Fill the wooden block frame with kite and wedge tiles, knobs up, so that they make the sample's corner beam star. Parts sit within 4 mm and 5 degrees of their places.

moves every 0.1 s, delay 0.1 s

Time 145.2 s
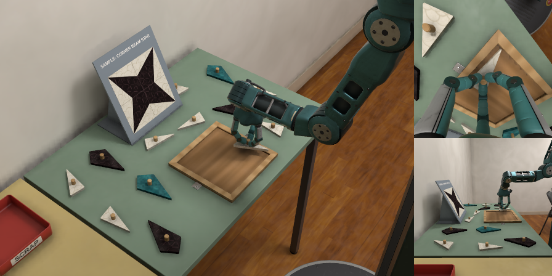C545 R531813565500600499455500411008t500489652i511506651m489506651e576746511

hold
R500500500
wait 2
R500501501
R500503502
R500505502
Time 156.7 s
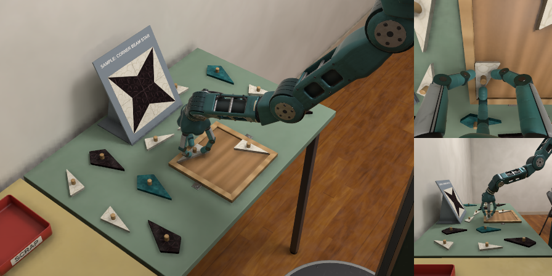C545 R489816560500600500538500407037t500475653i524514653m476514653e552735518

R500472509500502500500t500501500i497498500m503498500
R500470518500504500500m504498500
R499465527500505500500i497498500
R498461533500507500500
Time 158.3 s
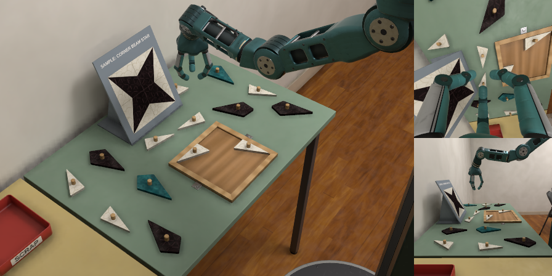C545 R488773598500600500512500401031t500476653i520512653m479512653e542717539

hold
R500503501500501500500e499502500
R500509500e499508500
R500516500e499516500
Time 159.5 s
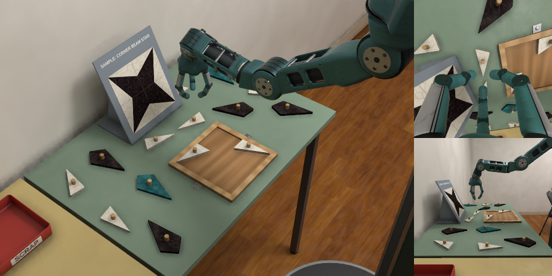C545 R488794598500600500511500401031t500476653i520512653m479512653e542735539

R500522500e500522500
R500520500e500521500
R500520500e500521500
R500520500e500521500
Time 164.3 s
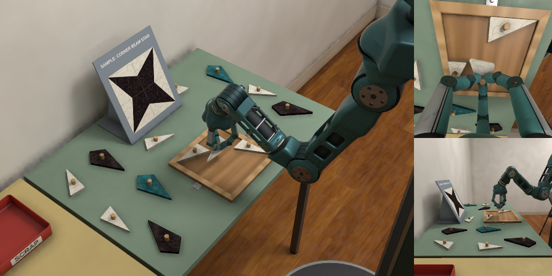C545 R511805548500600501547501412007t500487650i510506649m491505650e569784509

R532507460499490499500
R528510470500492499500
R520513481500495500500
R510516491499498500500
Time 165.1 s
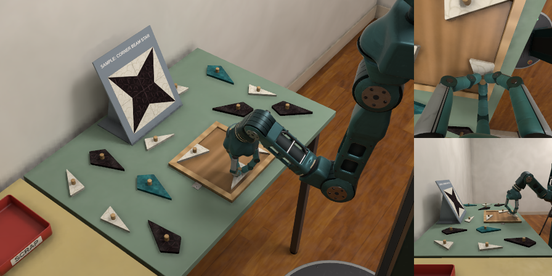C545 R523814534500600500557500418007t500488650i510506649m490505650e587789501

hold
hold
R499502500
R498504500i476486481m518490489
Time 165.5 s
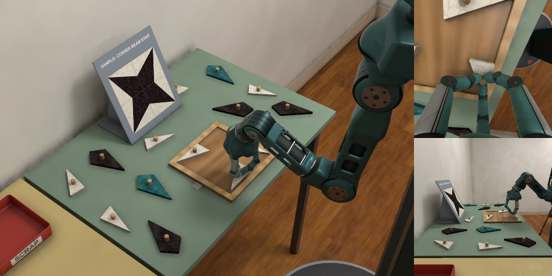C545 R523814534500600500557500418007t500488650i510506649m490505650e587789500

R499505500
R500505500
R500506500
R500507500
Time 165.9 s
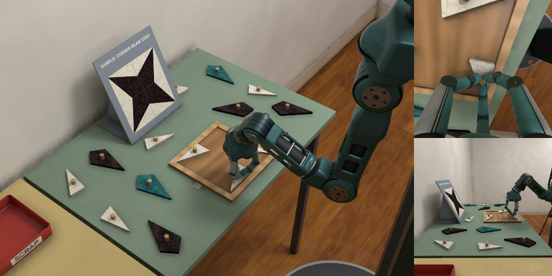C545 R522817534500600500557500418007t500488650i510506649m490505650e588789500

R502506498
R503504497
hold
hold
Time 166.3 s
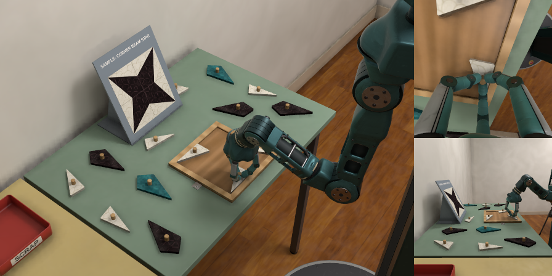C545 R523818534500600500557500418007t500487650i510506649m491505650e589789500

hold
Rt500514492i481489486m513493492
Rt500505498i493496496m505497498
Rt500499500i501500500m499500500
Rt500499500
Rt500498500i501501500m498501500
Rt500498500i501501500m498501500
Rt500494500i505503500m493504500
Rt500491502i508504502m490506502
R501501500t500489503i510506503m489506503
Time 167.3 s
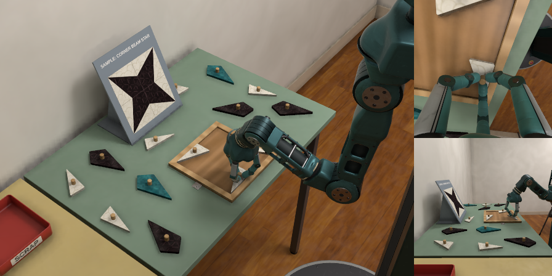C545 R523818534500600500557500418016t500483649i514508650m487508650e589789500

Rt500489503i509505503m490506503
R501500500t500491503i508505503m492505503
R501490500t500496502i505503502m496503502
R501480502t500504499i497498499m503498499
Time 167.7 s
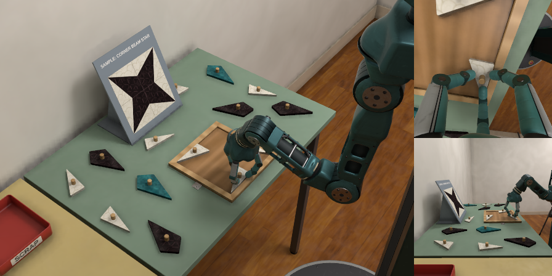C545 R523818534500600500557500418034t500473652i521512652m478512652e589789500

R501476511500503500500t500511496i488493495m512493495
R503481523500507500500t500514494i482490492m518490492
R504488538500511500500t500500501i501500501m500500501
R504493549500514500500t500495503i508505504m493504504
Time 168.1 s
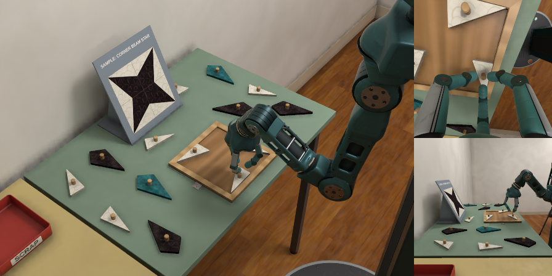C545 R524809540500600500551500414011t500483649i510506648m489506648e583788504

R503497555500516499500
R501499555501516499500
R500500555501516500500
R499500555501516500500
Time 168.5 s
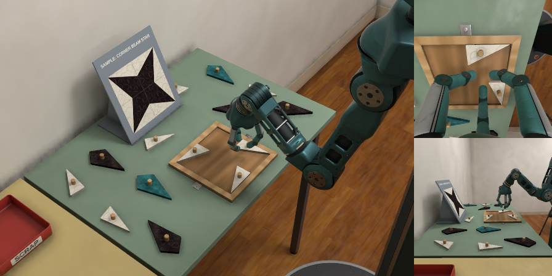C545 R525808562500600500531499405030t500477652i520512652m480511653e574785514

R500500555501517500500
R500500555501516500500
R501501554501516500500
R502500551501515500500
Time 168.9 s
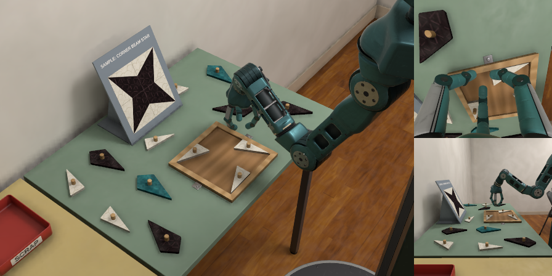C545 R525808585500600499509499400030t500476652i521512653m480512653e567779527

R504500548501515500500
R505500547501514500500
R508501544501513500500
R510500543501513500500
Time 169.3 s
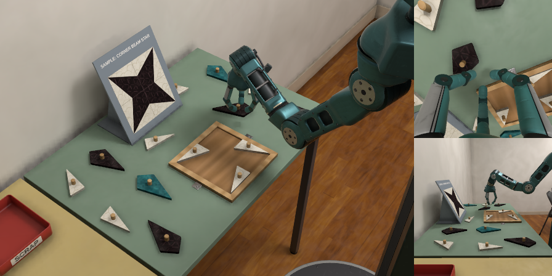C545 R527808605500600499488499401030t500477652i521512653m480512653e563771540

R513500541501513500500
R515500539502512500500
R518502536501511500500
R519502534501511500500
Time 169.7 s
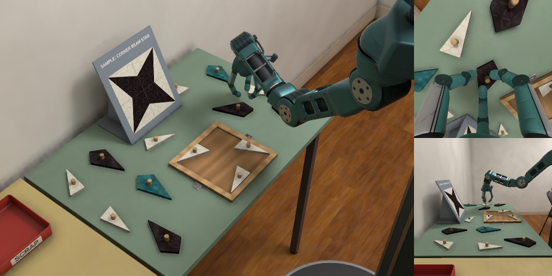C545 R532809621500600500470500405030t500477652i521512653m480512653e562762551

R520504531501511500500
R519506527501509500500
R517507520501507500500
R512506514501505500500
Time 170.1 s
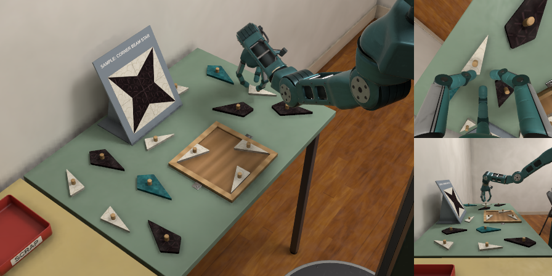C545 R540811634500600500457500410030t500476652i521512653m480512653e563753560

R506506507
R503504504
hold
R501501500
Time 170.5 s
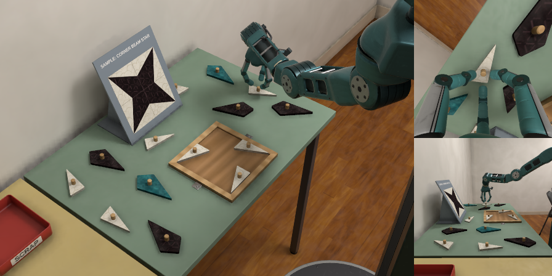C545 R543813637500600500454500411030t500477652i521512653m480512653e564751562

R500501500
hold
hold
hold
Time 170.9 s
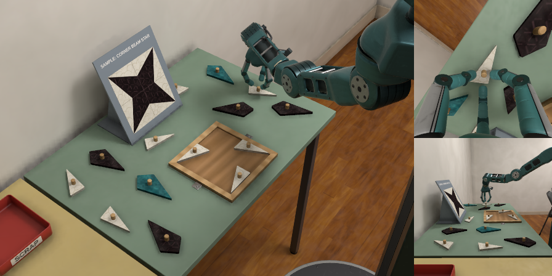C545 R543813637500600501454501411030t500477652i521512653m480512653e563751562

R501508499t500503500i497499500m503498500
R502516498499500501500t500508500i493496500m507496500
R502516498t500505500i496498500m503498500
R501509500t500507497i491495496m509495496
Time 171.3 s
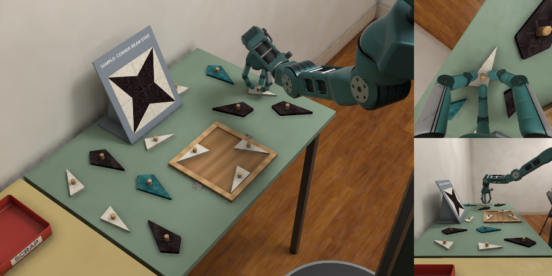C545 R543818636500600500454499411020t500482653i516509653m484509653e564751562

R500504500t500502500i498499500m502499500
Rt500504501i497498501m503498501
Rm501499502
Rt500501499i498499499m502499499
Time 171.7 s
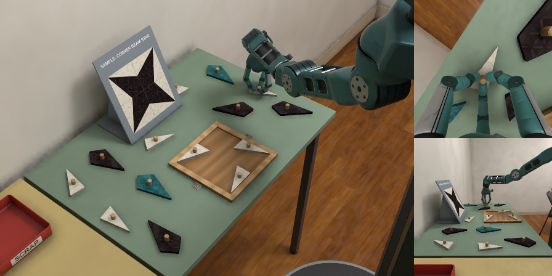C545 R543819636500600500454500411012t500486653i513507653m488507653e564751562

Rt500510495i487492493m513492493
R500499500t500516491i479488486m520488486
R500493500i482489489m518489489
R500486500t500513494i483490490m516491490
R500478500t500512494i485491491m515491491
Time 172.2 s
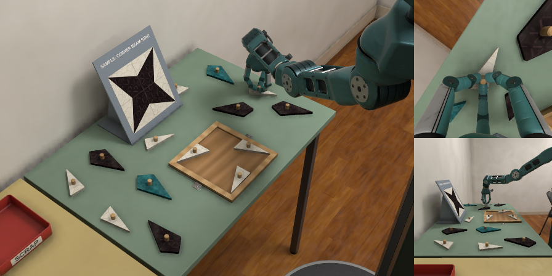C545 R543817637499600500454500411007t500488651i511506652m490506651e564752562

R500476500t500511494m514492491
R500483500t500510495i486492492m513492492
R500493499i487492492m512493493
Rt500509496i488493493
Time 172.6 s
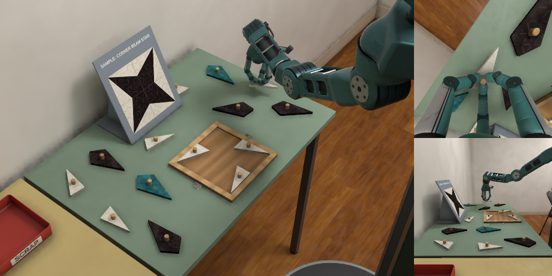C545 R543810636499600500454500411007t500488652i511506652m490506652e564752561

Rm511493494
Ri489493494m511493494
R498496498t500508496i489493494m510494494
R496493494500498500500i490493494
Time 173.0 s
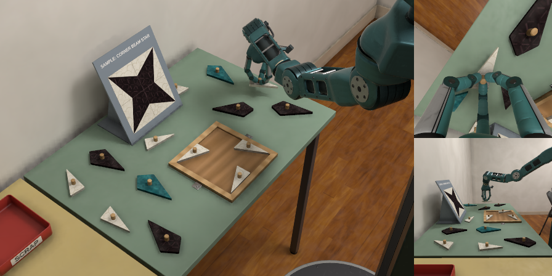C545 R543809636500600500454499411008t500488652i511506652m490506652e564753561

R493492486500495499500i490494494m509494494
R492493479500493499500t500507496m509494495
R489494473500491500500i491494494m509494495
R488495470500490500500
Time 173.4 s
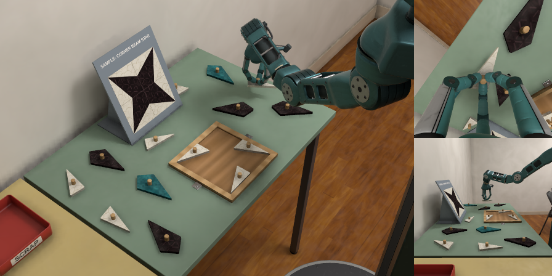C545 R541806630500600500461500408008t500488652i511506652m490506652e564760555

R488497467500489500500t500508496i490493494m510494494
R488498465499488500500t500509495i488492493m511493493
R488500461499487500500t500510495i488492493m512492493
R488500459499486500500i487492493m512492493
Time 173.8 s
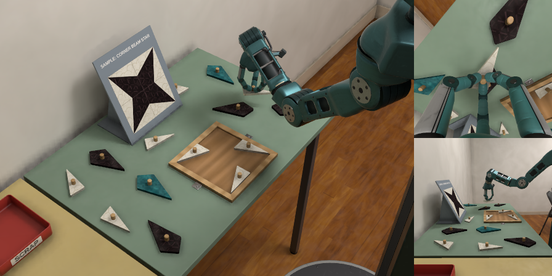C545 R536805616500600500477500403008t500488651i511506652m490506652e565769544

R489501456499485500500t500510495i487491492
R491500454500484500500i487491492m512492493
R492500451500484500500i487491492m512492493
R493500449499483500500i487491492m512492493
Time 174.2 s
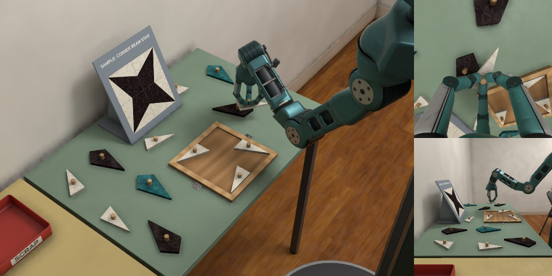C545 R531805598500600501498501400008t500488651i511506652m490506652e568778531

R495500447499482500500i487491492m512492493
R498500445499482500500i488491492m512492493
R500501444499482499500i488491492m512492493
R502501444499482499500i488491492m511492493
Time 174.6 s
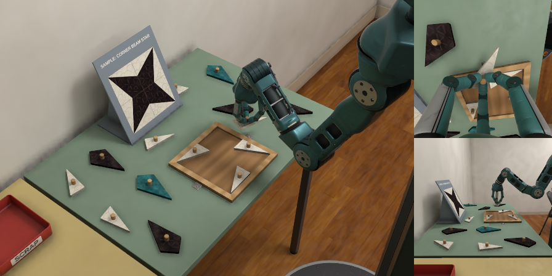C545 R530805575500600501523501403008t500488651i511506652m490506652e574784517

R504504444499482500500i488491493m511492493
R506507447499483500500i488491493m511492493
R506510458499486500500i488491493m511492493
R505513472499491500500i488491492m511492493
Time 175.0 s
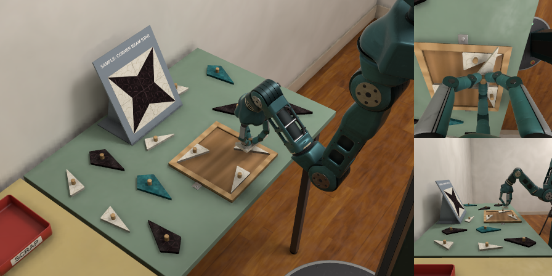C545 R532807553501600501547501412008t500488651i511506652m490506652e584788505

R502516486499496500500i488491492m511492493
R500516496i488491492m511492493
R500512500499500500500i488491493m511492493
R500507501i488491493m511492493
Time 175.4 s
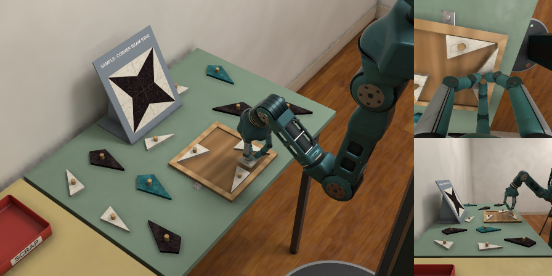C545 R533813548501600500552500414008t500488651i511506652m490506652e589789501

R500503500i488491493m511492493
Ri488491492m511492493
Ri488491492m511492493
Ri488491492m511492493
